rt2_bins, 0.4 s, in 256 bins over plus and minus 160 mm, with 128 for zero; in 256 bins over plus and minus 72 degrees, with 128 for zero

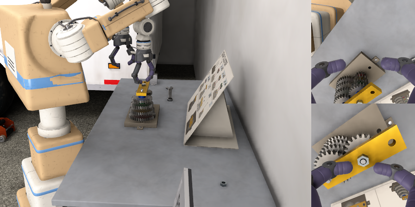R 375 -71 144, 0 0 -100, 94 34 0, 28, tips 0 -23 129, 0 22 130. L 363 96 180, 0 -1 -100, 99 17 -1, 48, tips 0 33 130, 0 -32 131. Base. Camera -274 -1220 562, 49 79 -36, 85 -52 1

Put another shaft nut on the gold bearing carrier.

0 122 73 154 128 128 112 198 128 128 128 128 128 128 128 128 128 128 128 128 158 128 128 128 128 128 128 128 128 128
